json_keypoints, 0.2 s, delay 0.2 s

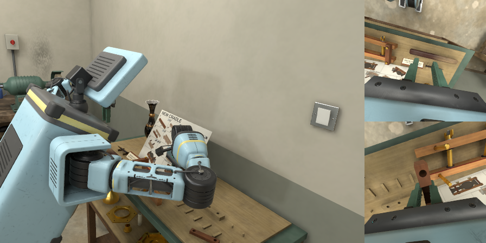R 461 -180 909, 3 16 -99, 7 98 16, 20. L 362 300 1039, 0 -1 -100, -1 100 -1, 32. Base. Camera -177 -1003 1487, 59 75 -30, 79 -60 7
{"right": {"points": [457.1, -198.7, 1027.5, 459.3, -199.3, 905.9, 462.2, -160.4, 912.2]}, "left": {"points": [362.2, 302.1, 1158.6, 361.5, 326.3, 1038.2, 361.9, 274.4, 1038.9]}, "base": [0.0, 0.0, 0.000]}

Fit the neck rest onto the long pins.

{"right": {"points": [433.5, -172.8, 1052.6, 434.7, -167.8, 932.3, 436.1, -148.0, 934.8]}, "left": {"points": [362.4, 302.4, 1159.0, 361.7, 326.6, 1038.6, 362.1, 274.7, 1039.3]}}
